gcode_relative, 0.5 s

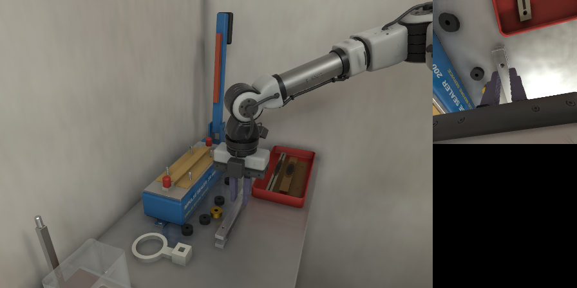R 687 -14 38, 0 -1 -100, -93 -37 0, 17. Base. Camera 345 405 428, 64 -64 -43, -71 -71 0

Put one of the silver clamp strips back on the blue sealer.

G91 G1 X39.6 Y-0.8 Z82.6 A0.0 B0.0 C0.0 S8.7
